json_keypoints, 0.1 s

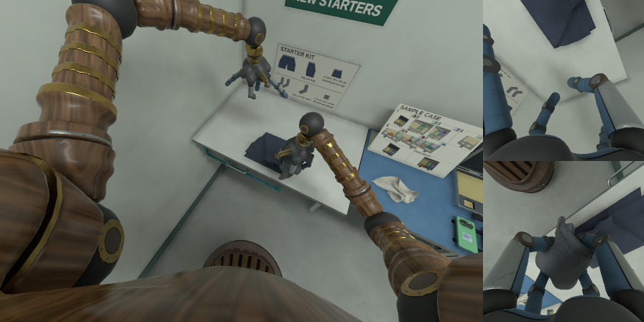R 573 -151 999, 0 0 -100, 98 -18 0, 40, tips 0 -30 178, 30 1 178, 0 30 178, -29 0 179. L 843 74 1181, 20 -5 -98, -96 16 -21, 29, tips 0 24 179, 146 0 157, 0 -25 178, -146 0 158. Base. Head 10 58. Camera 107 12 1735, 52 9 -85, 18 -98 0
{"right": {"points": [572.8, -151.7, 1119.0, 542.8, -146.0, 999.0, 602.2, -156.8, 998.9], "thumb": [0.0, -29.8, 178.3], "index": [29.9, 0.5, 178.2], "middle": [0.1, 30.1, 178.5], "ring": [-29.2, 0.1, 178.5]}, "left": {"points": [818.8, 80.6, 1298.6, 819.3, 78.0, 1176.2, 866.9, 70.0, 1186.5], "thumb": [0.0, 24.4, 179.1], "index": [146.3, 0.0, 157.2], "middle": [-0.4, -24.6, 178.5], "ring": [-145.5, 0.0, 157.7]}, "base": [0.0, 0.0, 0.000], "head": [0.176, 1.014]}

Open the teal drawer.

{"right": {"points": [572.6, -151.9, 1118.9, 542.7, -146.2, 999.0, 601.9, -157.0, 998.9], "thumb": [0.0, -29.5, 178.1], "index": [29.8, 0.3, 178.2], "middle": [0.2, 30.2, 178.5]}, "left": {"points": [811.2, 84.2, 1267.0, 817.0, 80.4, 1144.6, 864.2, 70.2, 1157.4], "thumb": [0.0, 24.5, 179.1], "index": [145.8, 0.0, 157.4], "middle": [-0.4, -25.2, 178.7], "ring": [-146.0, 0.0, 157.3]}, "head": [0.173, 1.014]}
